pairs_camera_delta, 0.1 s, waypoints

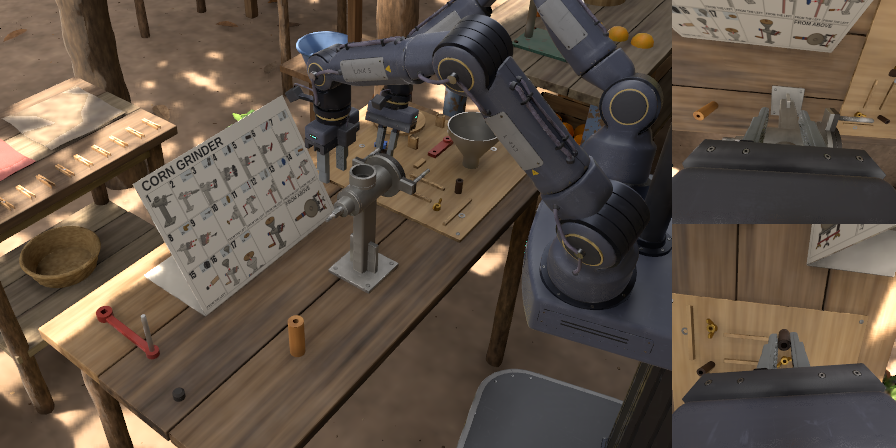R 114 -167 1678, -16 88 46, -89 -33 32, 17. L -6 -107 1399, 1 77 64, 62 -51 60, 43. Base. Camera 1856, -1 -77 -64

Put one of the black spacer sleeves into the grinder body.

R: position x=+0 y=-18 z=-41 rotation rx=-17.8 ry=-5.4 rz=+11.0 grip=-17 | L: position x=+0 y=+0 z=+1 rotation rx=+0.2 ry=-0.2 rz=+0.0 | base forward=+0 left=+0 turn_left=+0.0
